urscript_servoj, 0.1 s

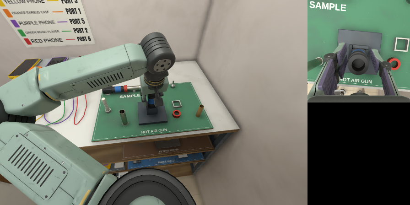R joints -61 103 63 136 81 96 98, 598 -45 923, 33 3 -94, 9 -100 0, 47. Torso joints 571. Camera 235 -10 1300, 67 -8 -74, -12 -99 0
servoj([-1.0719, 1.7961, 1.1067, 2.3653, 1.4188, 1.6729, 1.7123])
rq_move(155)
set_torso([0.571])

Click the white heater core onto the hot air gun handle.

servoj([-1.0676, 1.8210, 1.0644, 2.3346, 1.3761, 1.6951, 1.7165])
